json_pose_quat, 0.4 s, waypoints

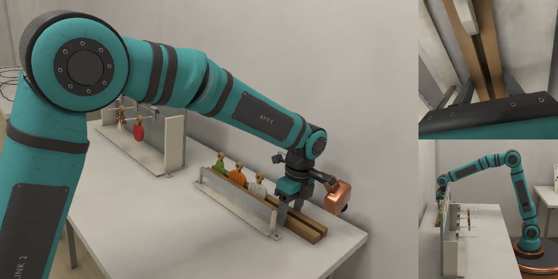R 696 -312 778, 0 0 -100, 95 -33 0, 60. Camera -36 -448 1271, 81 45 -38, 50 -86 7
{"arm": {"position": [0.696, -0.312, 0.778], "rotation": [0.000, -0.814, -0.581, -0.002], "gripper": 0.060}}

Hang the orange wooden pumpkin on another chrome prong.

{"arm": {"position": [0.694, -0.316, 0.779], "rotation": [0.000, -0.815, -0.580, -0.001], "gripper": 0.050}}
